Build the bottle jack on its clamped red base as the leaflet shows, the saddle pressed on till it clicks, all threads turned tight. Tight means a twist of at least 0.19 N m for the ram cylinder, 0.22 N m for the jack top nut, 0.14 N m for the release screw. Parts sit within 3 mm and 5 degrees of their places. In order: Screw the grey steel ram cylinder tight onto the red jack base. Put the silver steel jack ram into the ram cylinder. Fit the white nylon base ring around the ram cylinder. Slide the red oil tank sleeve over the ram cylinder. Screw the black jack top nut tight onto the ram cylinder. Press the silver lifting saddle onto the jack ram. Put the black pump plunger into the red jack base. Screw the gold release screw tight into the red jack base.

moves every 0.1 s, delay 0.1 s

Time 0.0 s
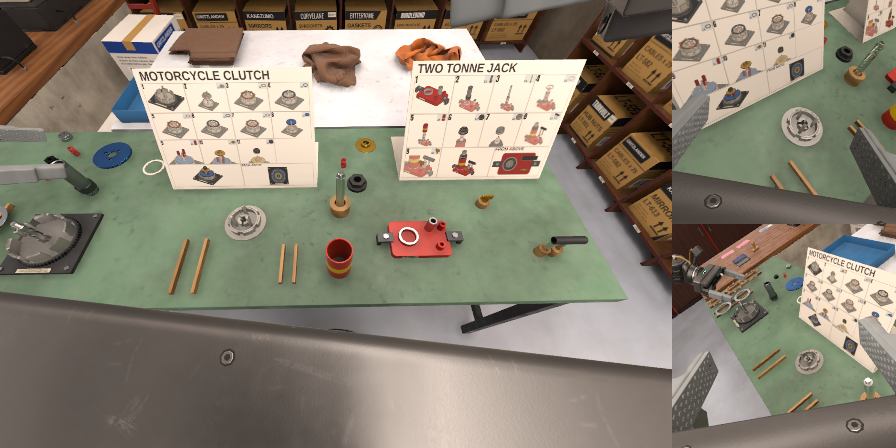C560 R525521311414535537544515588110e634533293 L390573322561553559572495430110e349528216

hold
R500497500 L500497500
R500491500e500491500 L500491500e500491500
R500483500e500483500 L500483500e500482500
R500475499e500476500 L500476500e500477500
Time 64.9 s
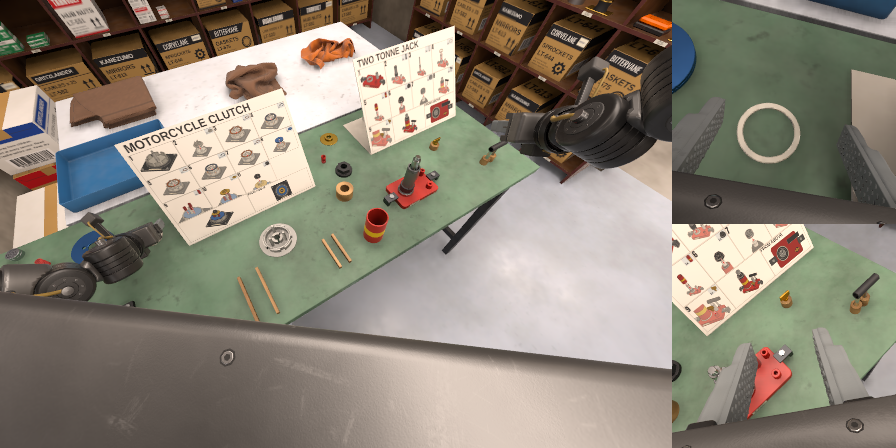C560 R590590361504559581600500495045e641525282 L366656334458562566585500553088e346571263

L489531507
L493524506
L497513504
hold
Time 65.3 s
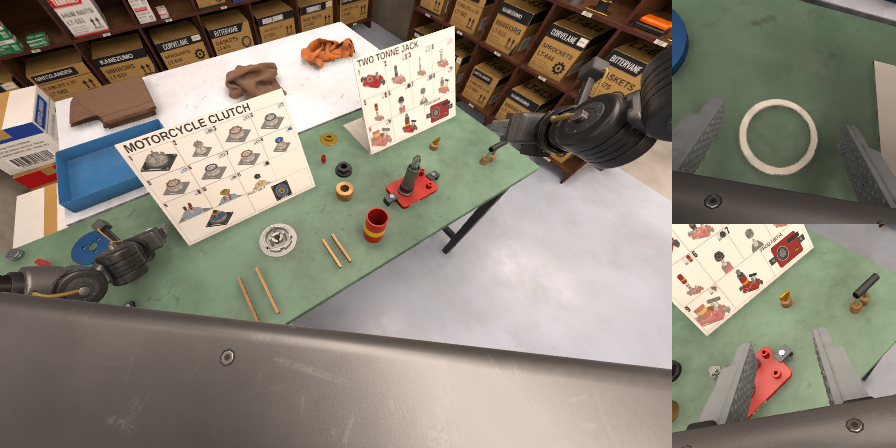C560 R590590361504559581600500495045e641525282 L362667336459562567585499553088e348577265

hold
hold
hold
L499500500500501500460
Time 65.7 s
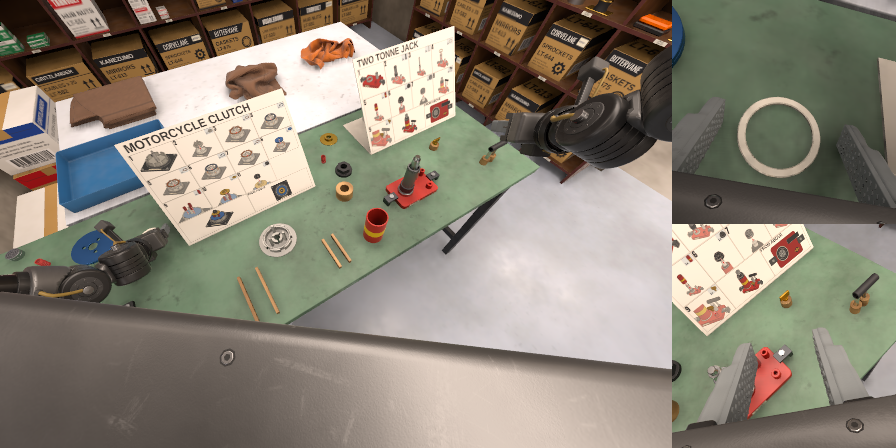C560 R590590361504559581600500495045e641525282 L362667336459562567585499553088e348577265

L500499500500501500460
L500499499500500500460
L500500499500500500460
L500500500500500500460
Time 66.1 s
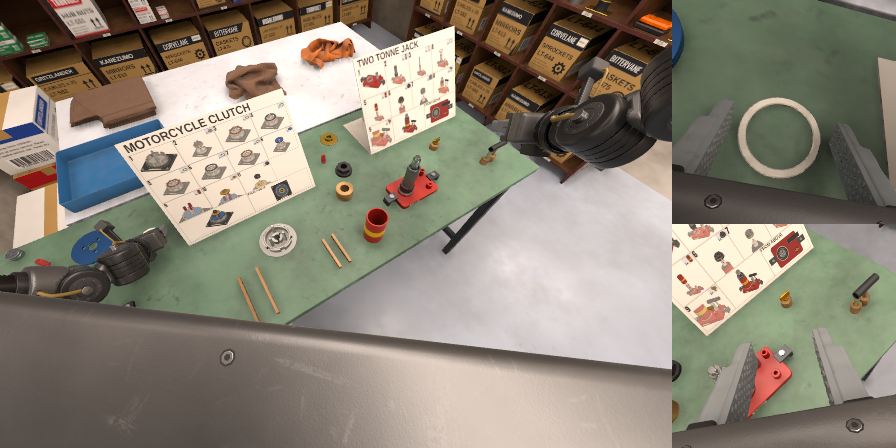C560 R590590361504559581600500495045e641525282 L362667336459562567585499552063e348577265

L500500500499500500490
L500492500500500500490
L501478499500500500490
L510467492500504500500
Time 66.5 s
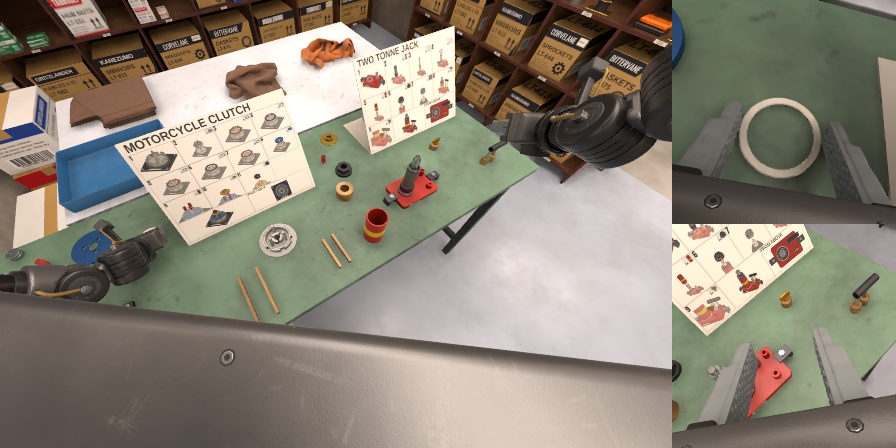C560 R590590361504559581600500495045e641525282 L362665336459562567585499552062e347574264

L525464480500511500500
L539469471500518500500
L548476469501523500500
L555484480504529501500
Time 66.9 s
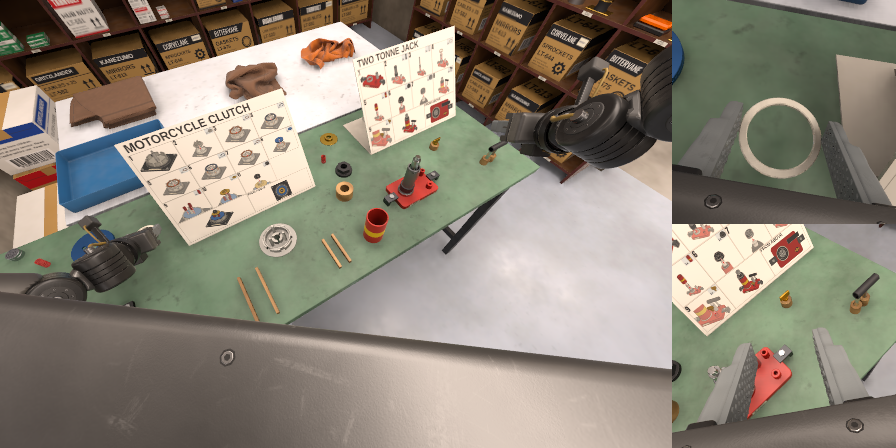C560 R590590361504559581600500495045e641525282 L374652328472563573593500536062e344568258

L561490497507536501500
L565496513508539500500
L566499523507538499500
L565499526506534498500e504505516
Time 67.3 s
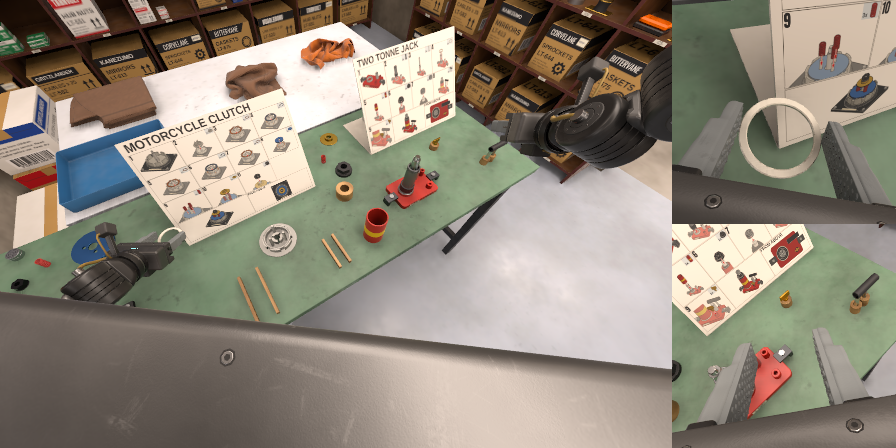C560 R590590361504559581600500495045e641525282 L398648328509556582599500489062e345570259

L562496525504527498500
L562493523502521499500
L561491519500516500500
L562488518499513500500
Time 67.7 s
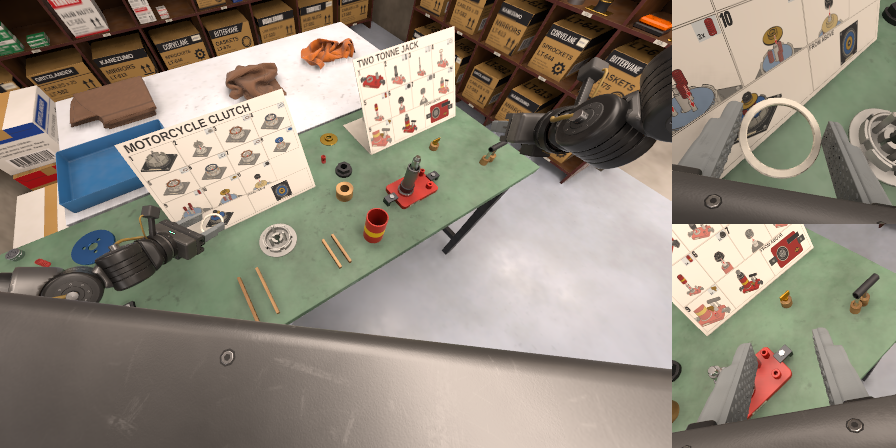C560 R590591361504559581600500495045e641525282 L423647338538551577590500455062e349575268

L560487517498510501500
L559487517498509501500
L560487518499509501500e525515543
L560487517499509501500
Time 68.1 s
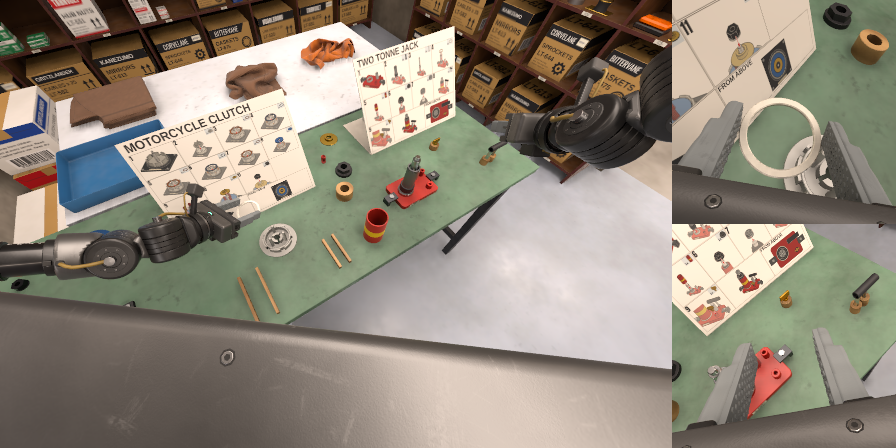C560 R590591361504559581600500495045e641525282 L448642346548553570582500443062e357583282

L559487517498509501500
L558487516498509501500
L559487517498509501500
L558487516499509501500e542496547
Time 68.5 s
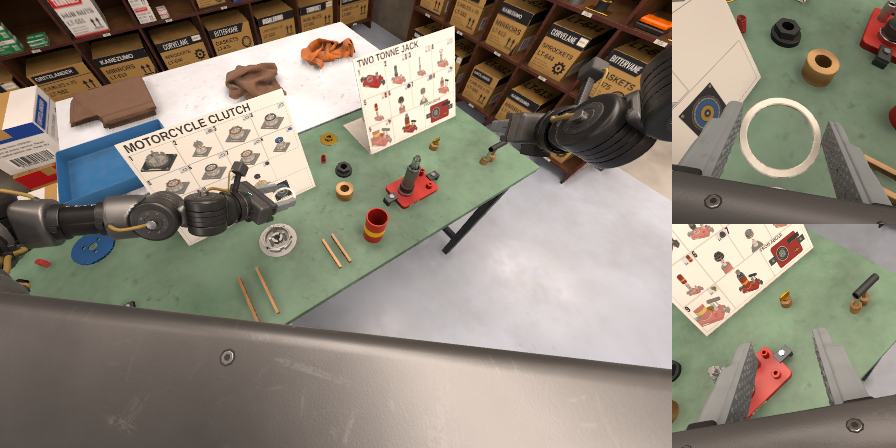C560 R590590361504559581600500495045e641525282 L472636353556555562574499433062e371586302

L559486517499509502500
L558487516499509502500
L558487516498508501500
L558487516498509501500
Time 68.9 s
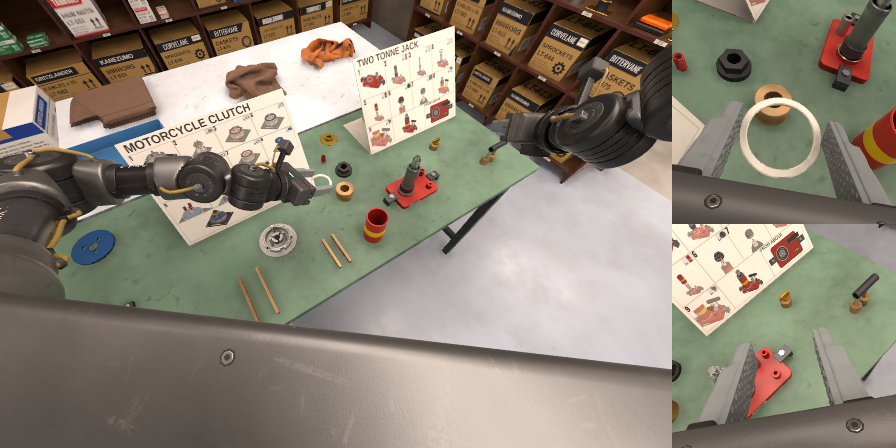C560 R590591361504559581600500495045e641525282 L496631360562557553565500424062e391583319

L557487516499509502500
L558486516499509502500
L559486516499508501500
L558487516499508501500e556483519
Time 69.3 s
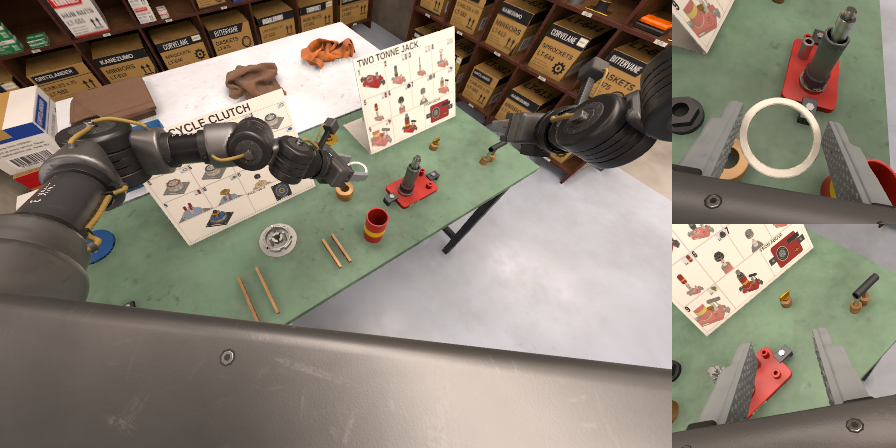C560 R590590361504559581600500495045e641525282 L520626367567560544555499417062e413578330

L557487516500509501500e556483515
L558487516500509502500
L557488516500508502500
L550493514500507501500
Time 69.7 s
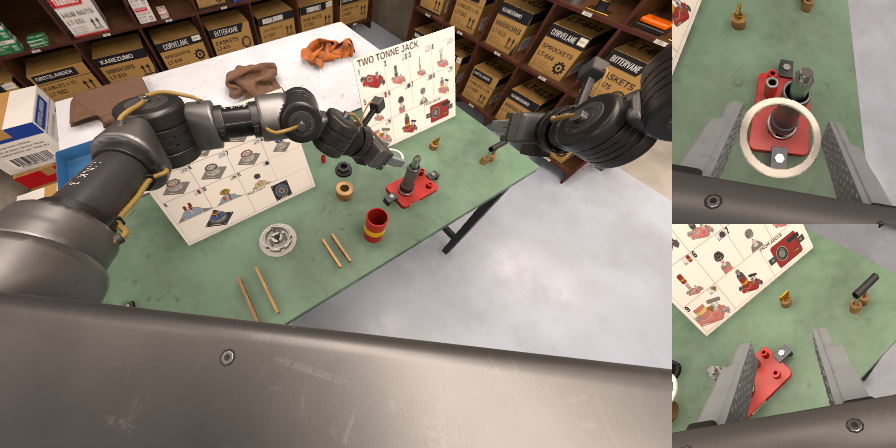C560 R590590361504559581600500495045e641525282 L544620374571561535544500410053e437571335

L537502510500506500460
L518506505500503500460
L504503502500500500460
L498500501500500500460
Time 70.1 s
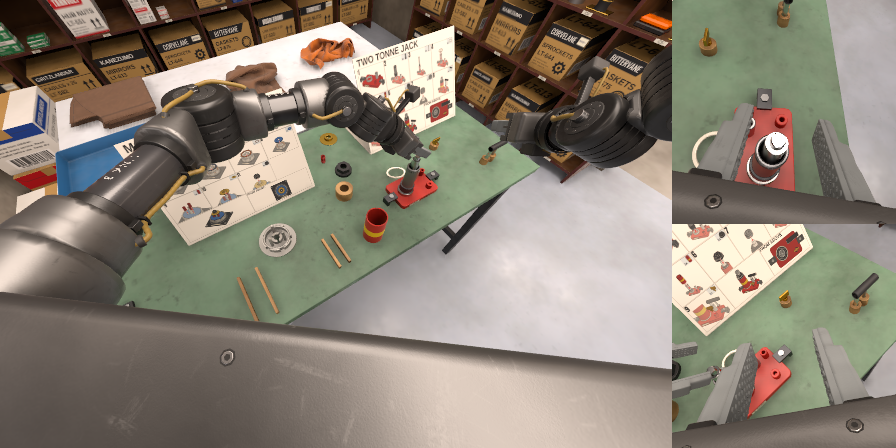C560 R590590361504559581600500495045e641525282 L557621377572562530538500408033e448570335

hold
hold
hold
hold
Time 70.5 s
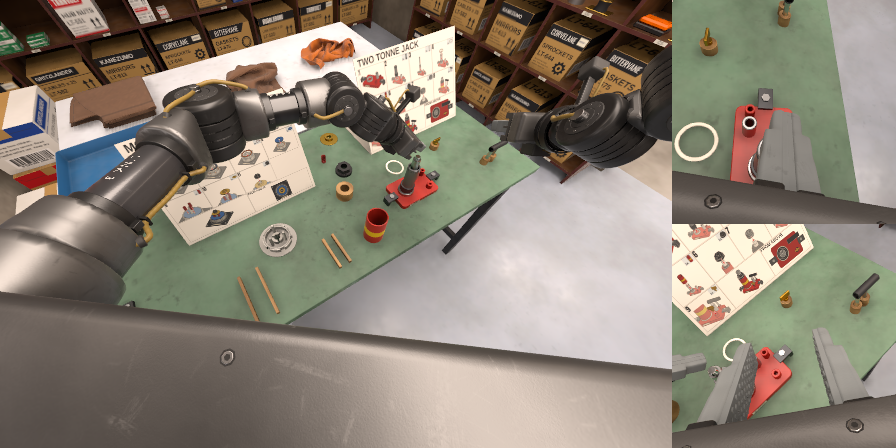C560 R590590361504559581600500495045e641525282 L557621378572562529538499408000e448570335

hold
hold
L498500500 B501500498
R502500498 L497500499 B501500496
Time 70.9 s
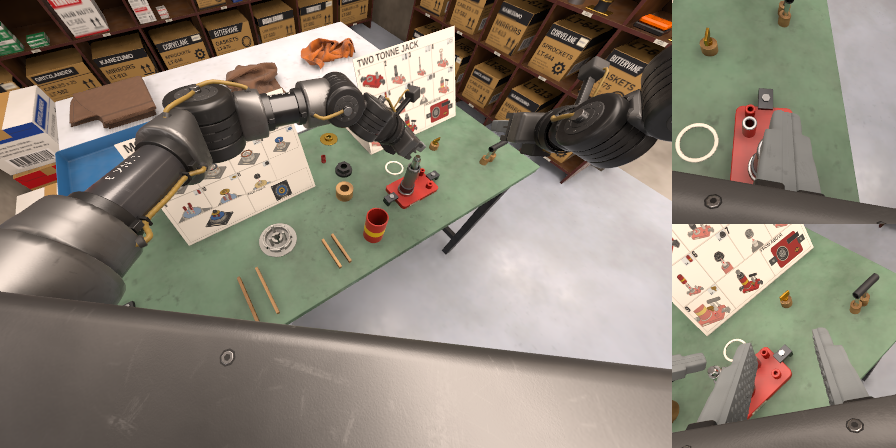C560 R590590361504559581600500495045e641525282 L557621378572562530538499408000e448570335

R504500498500501500500 L496500499500499500500 B502500493
R505499497 L495500499 B502500491
R505499496500501500500 L494499499500499500500 B503500489
R505500496500501500500 L491500499500498500500 B503500488
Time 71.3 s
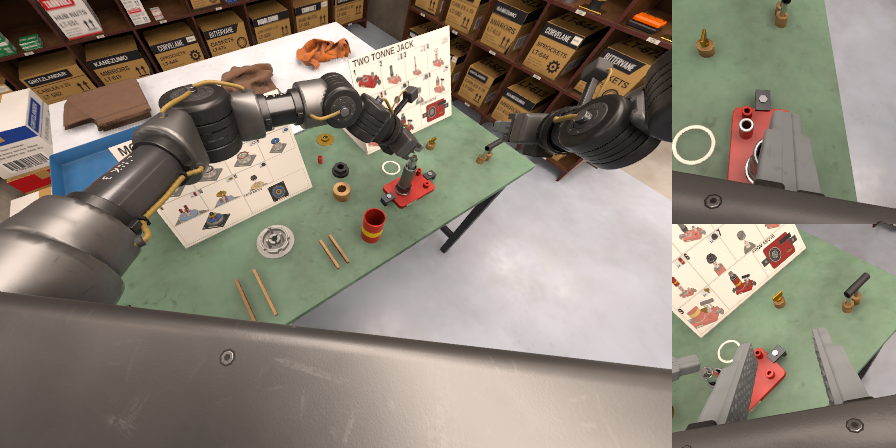C560 R591590360505559581600500494045e642525280 L555621377572562530539499408000e446570336

R504500497 L488500500500498500500 B504500486
R504500498500501500500 L485501500500498500500 B505500485
R504500498 L483500500500497500500 B505500483
R504501498500501500500 L481500500500497500500 B505500482
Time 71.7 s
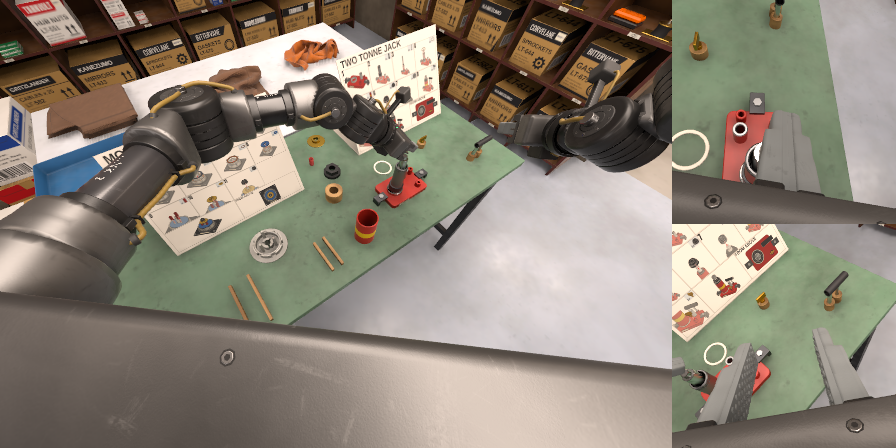C560 R593590359506559581600500493045e644526278 L550621377571562533542500409000e441571336

R503500497 L480499499500497500500 B506500480
R503500497 L479499499500496500500 B506500479
R503500497500501500500 L477501500500496500500 B506500478
L475501499500496500500 B506500478
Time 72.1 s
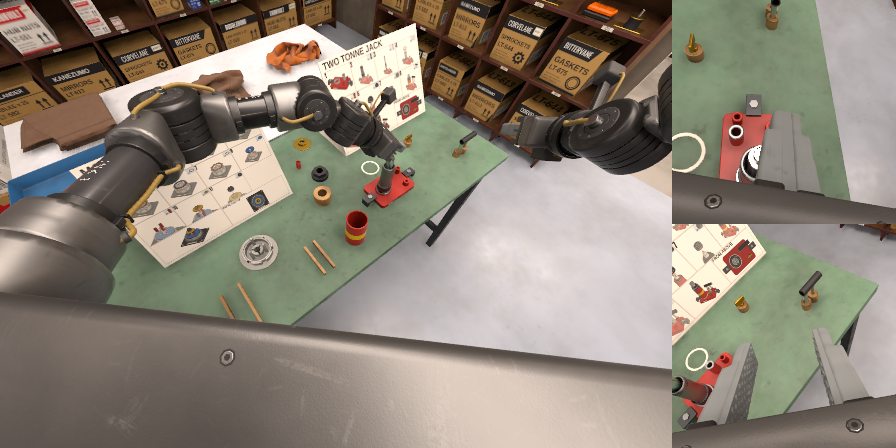C560 R594590358506559581600500492045e645526277 L541621377569562536547500412000e432571336

R501499499 L474500499500495500500 B507500477
R501500499 L473499499500495500500 B507500476
R502500499 L473500499500495500500 B507500476
L472500498499495500500 B507500476
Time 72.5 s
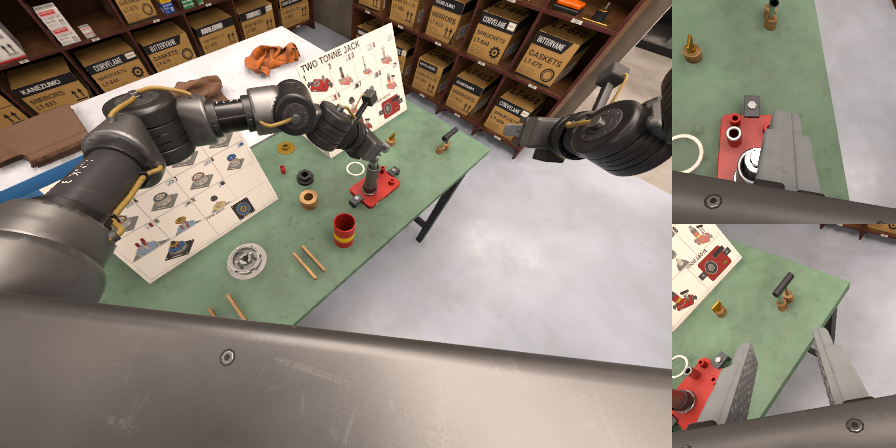C560 R595590357507559581600500491045e645526276 L530621376567562541552500415000e423572335

L471500497500495500500 B507500476
L471500497500495500500 B506500477
L471500496500495500500 B506500477
R499500500 L473500496500496500500 B507500478
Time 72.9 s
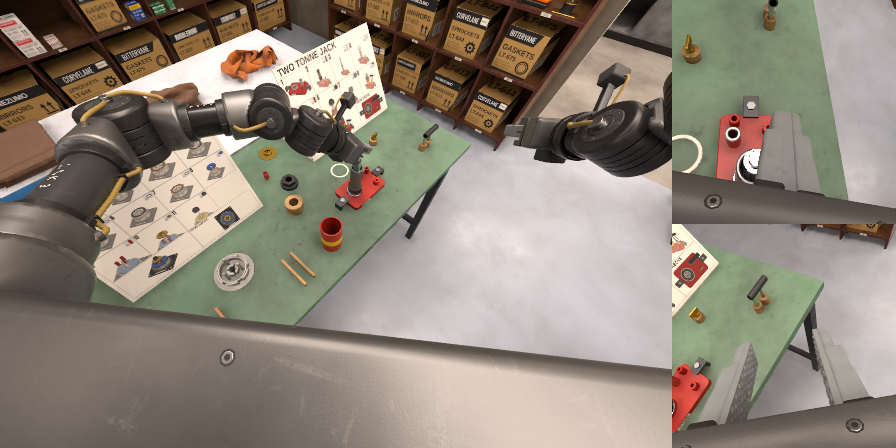C560 R595590357507559580600500491045e645526276 L519621375564562546558499419000e412573332

R499500501 L473500496500496500500 B507500479
R498500502 L474500496500495500500 B506500479
L475500496500495500500 B505500480
R498499500 L476500495500496500500 B505500482
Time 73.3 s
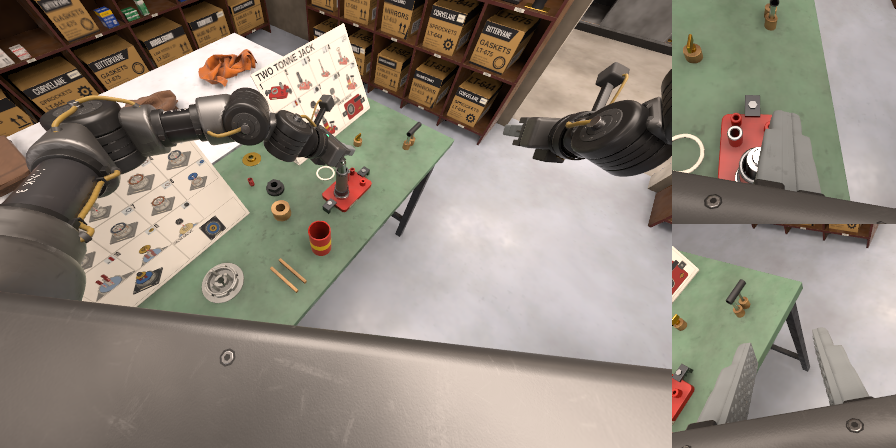C560 R595590357507559580600500491045e644526277 L508621373561562550564499423000e403573329

R497499501500499500500 L477500495500496500500 B505500484
R496500503 L478500495499496500500 B505500485
R496501503 L480500496499496500500 B504500487
R496500503500499500500 L483500497500497500500 B503500489
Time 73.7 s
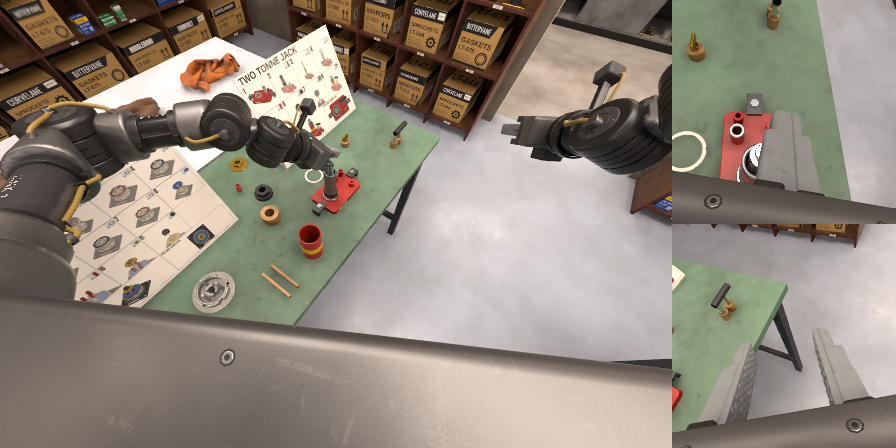C560 R594590358506559580600500492045e644526278 L499621371558562553568499427000e395573326

R496499502 L485500496500497500500 B502500491
R496499502500499500500 L486500497 B502500492
R495499502 L489500498500498501500 B502500494
R495500503500499500500 L491500499
